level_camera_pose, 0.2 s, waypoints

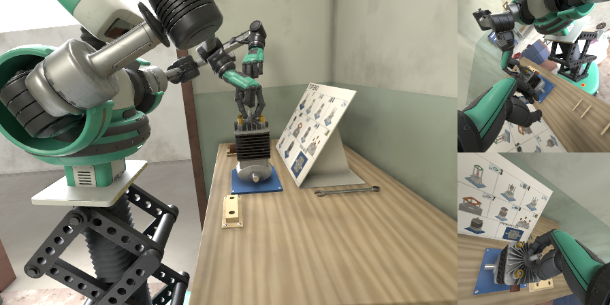R 52 135 778, 0 100 1, 90 0 -44, 9, tips 5 36 122, 25 58 124, 6 61 124, -10 40 59, -21 41 53. L 77 65 1025, 0 100 0, 34 0 94, 20, tips 15 -30 124, 24 -65 126, 7 -64 125, -10 -40 66, -21 -39 59. Base. Camera 347, -3 30 95, 100 9 0
R513534445500600501590500456009t500500500i500500500m500500500r500500500l500500500 L519516506500600500534500594020t500500500i500500500m500500500r500500500l500500500 B500500500

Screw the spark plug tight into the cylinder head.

R513534445500600501562501422000t518524490i497490496m500488494r500501499l500501498 Lt500500501i501500500l500500499
